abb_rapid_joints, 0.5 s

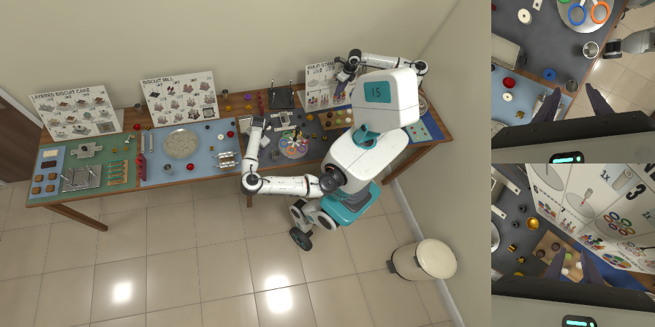R joints 126 69 -122 106 -78 89 32, 420 -380 963, 0 0 -100, 1 -100 0, 38. L joints 103 55 -99 106 -82 89 -35, 444 261 940, 0 0 -100, -100 -6 0, 64. Torso joints 333. Base. Camera -60 744 2175, 35 -28 -89, -65 -76 -2
T_ROB_R: MoveAbsJ [126.4,69.4,-122.4,105.6,-77.7,88.8,32.0], vmax, fine, tool0;
T_ROB_R: g_MoveTo 38.3;
T_ROB_L: MoveAbsJ [103.4,54.5,-99.4,106.3,-81.9,89.3,-35.4], vmax, fine, tool0;
T_ROB_L: g_MoveTo 63.5;
Set_torso [333.2];
Set_base [0.0,0.0,0.0];

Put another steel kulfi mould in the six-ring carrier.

T_ROB_L: MoveAbsJ [101.1,55.4,-100.3,105.8,-84.1,87.2,-36.2], vmax, fine, tool0;
